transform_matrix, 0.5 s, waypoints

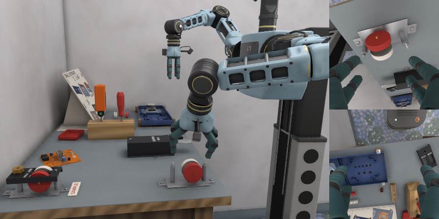R 381 -255 255, 0 0 -100, 0 100 0, 112, tips 19 -66 131, 19 66 131, -19 66 131, -19 -66 131. L 365 328 106, 4 -44 -90, 99 -12 11, 76, tips 19 47 131, 19 -46 131, -19 -46 131, -19 46 131. Base. Camera 463 1015 353, -3 -98 -20, -100 3 1
right matrix: -1.000 0.000 -0.002 0.381 0.000 1.000 -0.001 -0.255 0.002 -0.001 -1.000 0.255; gripper: 0.112; thumb: 0.019 -0.066 0.131; index: 0.019 0.066 0.131; middle: -0.019 0.066 0.131; ring: -0.019 -0.066 0.131
left matrix: 0.153 0.987 0.043 0.365 0.889 -0.118 -0.443 0.328 -0.433 0.106 -0.895 0.106; gripper: 0.076; thumb: 0.019 0.047 0.131; index: 0.019 -0.046 0.131; middle: -0.019 -0.046 0.131; ring: -0.019 0.046 0.131
base: 0.000 0.000 0.000

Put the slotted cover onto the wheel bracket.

right matrix: -1.000 0.000 -0.001 0.381 0.000 1.000 0.001 -0.256 0.001 0.001 -1.000 0.255
left matrix: 0.555 0.832 0.016 0.399 0.810 -0.536 -0.237 0.119 -0.189 0.144 -0.971 0.108; ring: -0.019 0.047 0.131
